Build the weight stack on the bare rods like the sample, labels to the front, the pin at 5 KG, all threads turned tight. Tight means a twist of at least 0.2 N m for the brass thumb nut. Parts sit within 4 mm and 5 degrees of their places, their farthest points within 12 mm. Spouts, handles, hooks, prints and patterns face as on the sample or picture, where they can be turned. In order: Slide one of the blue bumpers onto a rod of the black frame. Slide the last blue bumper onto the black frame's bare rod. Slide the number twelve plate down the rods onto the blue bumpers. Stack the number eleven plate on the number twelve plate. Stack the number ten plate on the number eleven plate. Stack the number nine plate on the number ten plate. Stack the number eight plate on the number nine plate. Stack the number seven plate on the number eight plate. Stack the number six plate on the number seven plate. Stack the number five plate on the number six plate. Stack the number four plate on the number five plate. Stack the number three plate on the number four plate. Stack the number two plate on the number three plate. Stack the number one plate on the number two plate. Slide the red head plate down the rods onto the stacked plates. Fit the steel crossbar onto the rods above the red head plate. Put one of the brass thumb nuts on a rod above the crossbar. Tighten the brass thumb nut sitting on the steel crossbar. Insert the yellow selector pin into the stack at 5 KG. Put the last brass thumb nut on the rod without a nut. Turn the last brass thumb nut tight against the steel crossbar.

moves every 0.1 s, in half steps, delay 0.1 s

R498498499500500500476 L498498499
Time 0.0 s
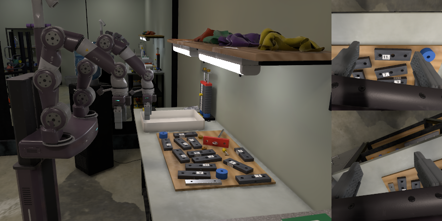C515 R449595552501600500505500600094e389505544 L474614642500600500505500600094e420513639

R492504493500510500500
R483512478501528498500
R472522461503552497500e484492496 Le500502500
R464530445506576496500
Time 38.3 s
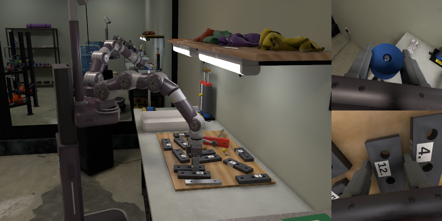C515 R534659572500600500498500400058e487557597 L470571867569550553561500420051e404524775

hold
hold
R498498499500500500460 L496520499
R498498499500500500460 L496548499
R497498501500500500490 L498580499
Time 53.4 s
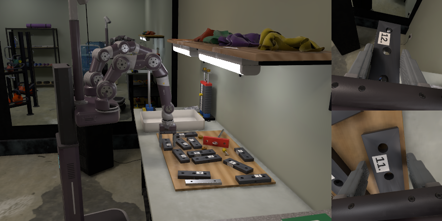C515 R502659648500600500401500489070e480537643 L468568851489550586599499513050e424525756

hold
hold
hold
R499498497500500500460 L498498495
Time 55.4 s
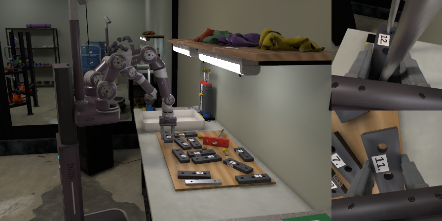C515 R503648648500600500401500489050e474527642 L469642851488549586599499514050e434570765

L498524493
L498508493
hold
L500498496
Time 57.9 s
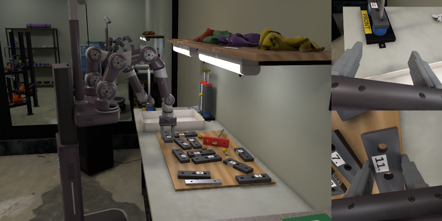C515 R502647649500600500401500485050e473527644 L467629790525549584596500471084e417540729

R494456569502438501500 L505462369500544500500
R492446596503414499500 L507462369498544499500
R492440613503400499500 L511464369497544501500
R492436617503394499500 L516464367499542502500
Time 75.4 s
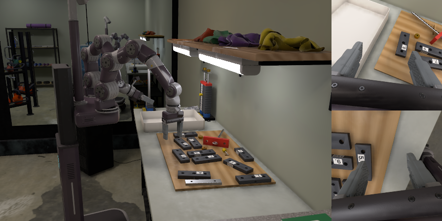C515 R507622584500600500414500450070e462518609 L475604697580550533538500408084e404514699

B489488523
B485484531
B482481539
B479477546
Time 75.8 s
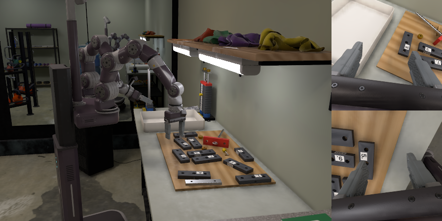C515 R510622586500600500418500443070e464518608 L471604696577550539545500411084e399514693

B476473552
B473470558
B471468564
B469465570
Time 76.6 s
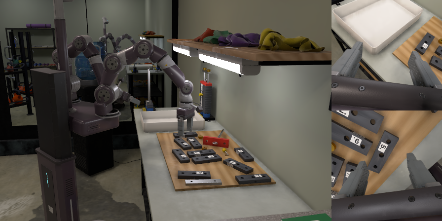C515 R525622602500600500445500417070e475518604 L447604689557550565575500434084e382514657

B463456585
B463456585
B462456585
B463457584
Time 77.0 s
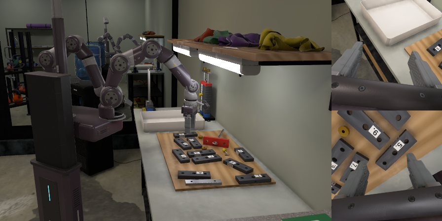C515 R532622615500600500467500405070e483518605 L435604680539550577589500455084e379514632

B464458582
B465459579
B466460577
B467463573
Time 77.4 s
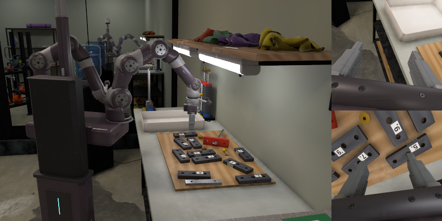C515 R535622628500600500491500400070e489518607 L425604668519550584597500478084e382514609

B470466568
B472468563
B474471556
B477475550
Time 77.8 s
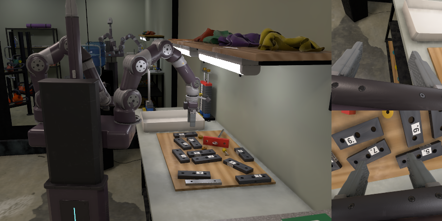C515 R535622639500600500509500400070e493518609 L419604658504550586600500495084e387514595

B480478543
B483482536
B487486529
B491490521
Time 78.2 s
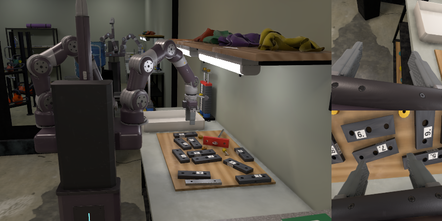C515 R534622647500600500523500403070e496518611 L417604649492550586600500510084e393514582

B494494512
hold
hold
hold
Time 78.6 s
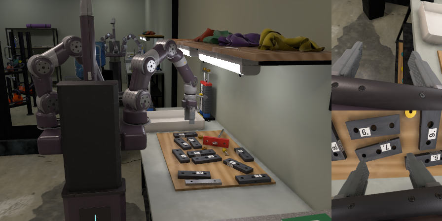C515 R533622648500600500526500403070e497518612 L416604648489550586599500513084e395514580

L498500499
hold
hold
hold
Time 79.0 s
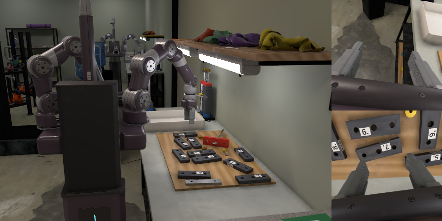C515 R533622649500600500526500403070e497518612 L416604648489550586599500513084e395514580

hold
R506506496500518500500e500502500 L471498502500492500500e502494507
R516518491501538498500 L441498507500484500500e494492510
R531530487501562498500 L406500510500476500500e480492512
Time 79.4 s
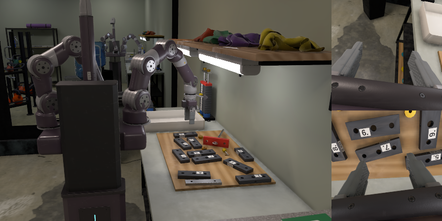C515 R534623648500600500517500401070e499520612 L412604648486550585599500516084e394513581

R539538483503582499500 L378500510500468500500
R545540479503596497500 L360498507500460500500
R550538477503602497500 L353498502502458501500
R552532478503604497500 L354498498502458501500
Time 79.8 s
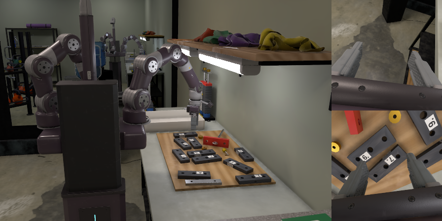C515 R543631645501600502457502410070e506526612 L387604650466551579592500539084e386512583

R552528478503604497500 L365498494499460502500
R550526477503604497500 L396498491499468502500
R552524478503604497500 L428500491502478501500
R552520478505604498500 L462500493502488501500
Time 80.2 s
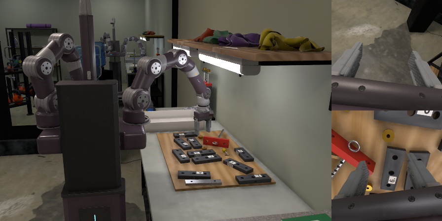C515 R555638640504600503406504465070e514532611 L362604649448551569580500560084e380512585

R553516476505604498500
R553514476507604498500
R552514478507604498500 L498498499500498500500
R550510477507602498500
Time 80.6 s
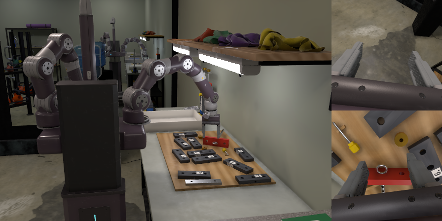C515 R566642636506600504409504541070e520538609 L359604649446550567578500563084e380512585

R551508475507602498500
R551506475507604498500
R551504475509604499500
R551500475509604499500
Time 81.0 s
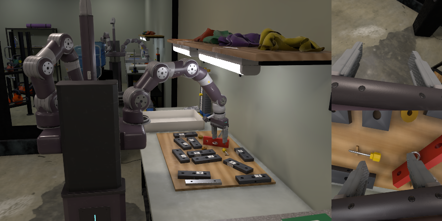C515 R578644631509600503462500593070e526543606 L359604649445550567577500563084e380512585

R551498475509604499500
R553496474510604497500
R552494473512602498500
R551490475512602498500
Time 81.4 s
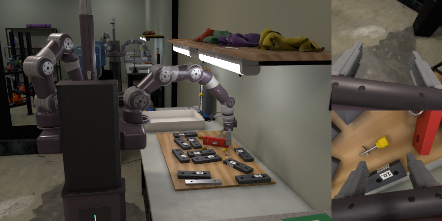C515 R590644626511599503537493593070e530548603 L359604649445550567577500563084e380512585

R551484475512604498500
R552478473512602498500
R549482474512596498500
R535512482510572497500
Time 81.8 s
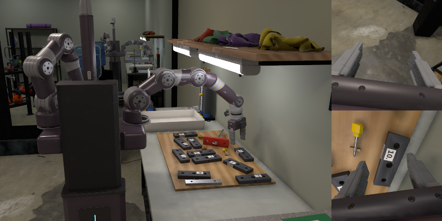C515 R601640620514599503590486541070e535553600 L359604649445550567577500563084e380512585

R522544489505546498500
R509554493503522499500 L498500499
R501544498
R496524500501500498500
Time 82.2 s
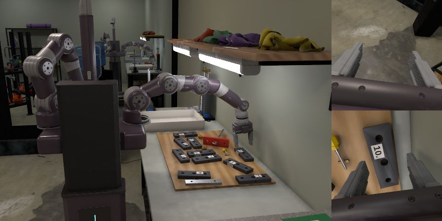C515 R605649618515599502598485512070e537563599 L359604649445550567577500563084e380512585

R496506500
R498498499
hold
R498500499 Le494506487
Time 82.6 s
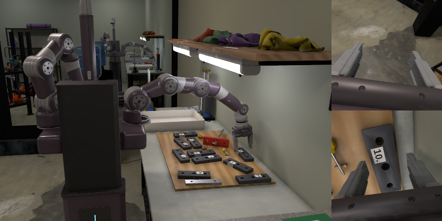C515 R605651618515599502598485512070e537563599 L359604648445550567577500563084e380512585

R495510502
R492520503498500499500
R495524502
R496524500
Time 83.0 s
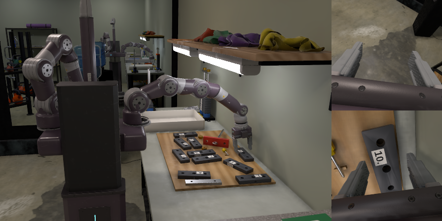C515 R605654619516599502598484513070e537566600 L359604648445550567577500563084e379512583

R498514499
hold
hold
hold
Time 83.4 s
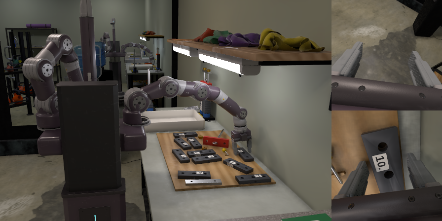C515 R605657619516599502598484513070e537568600 L359604648445550567577500563084e379512583

hold
hold
R496496499
R496496500
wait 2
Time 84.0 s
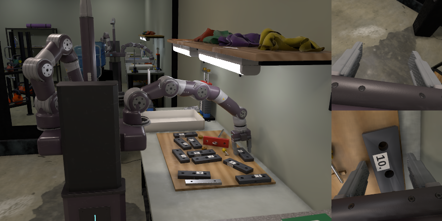C515 R604657619516599502598484513070e537567600 L359604648445550567577500563084e379512583

hold
R498498499501500498460
R498498499501500498460
R496496499500500500460
R496498499500500500490
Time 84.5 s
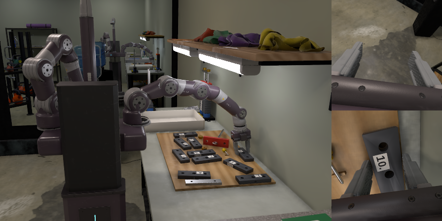C515 R604657619516599502598484513051e537567600 L359604649445550567577500563084e379512583

R496484499500500500490
R496462499500500500490
R500440500
R501432498
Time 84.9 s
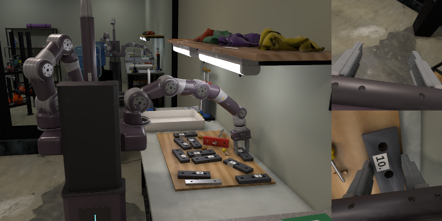C515 R604654619516599502598484512051e536562600 L360604649445550567577500563084e379512583

R498440499
R498464499
hold
hold
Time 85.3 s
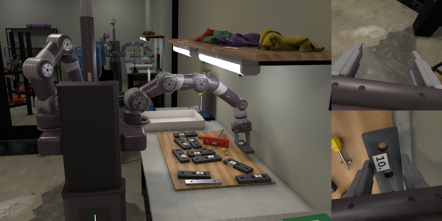C515 R604645619516599502598484513051e536558599 L359604648445550567577500563084e379512583

hold
R479488505498496499500
R455484510498492499500
R426478518498486499500
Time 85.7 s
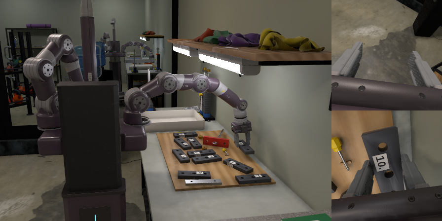C515 R602646620516599502598484514051e534554600 L360604649445550567577500563084e379512583

R403476526498482499500
R387476530497478501500
R382476533497476501500
R379476534497476501500
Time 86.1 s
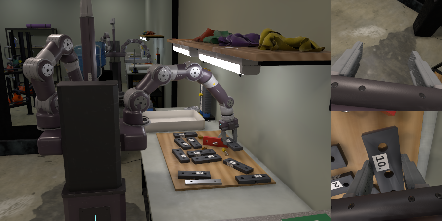C515 R582643626516599504594483528051e522539603 L359604649445550567577500564084e379512583

R378476536497478501500
R378478536499478502500
R381478534500476500500
R381478534500476500500
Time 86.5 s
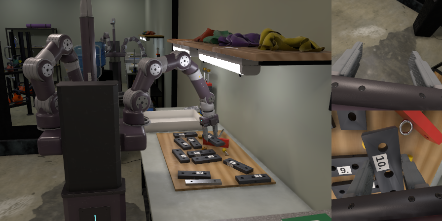C515 R556639633516599506588483544051e508528607 L359604649445550567577500564084e379512583

R381478534499476502500
R388480533499478502500
R400480529499480502500
R425484522499486502500
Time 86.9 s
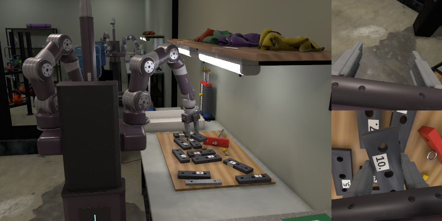C515 R532636640514599509580483558051e495521609 L359604649445550567577500564084e379512583

R450488512499490502500
R474490505
hold
hold
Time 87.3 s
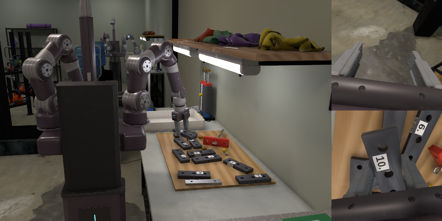C515 R523635643512599510576484563051e492520610 L359604649445550567577500563084e379512583

R499492497501500498500
hold
hold
hold
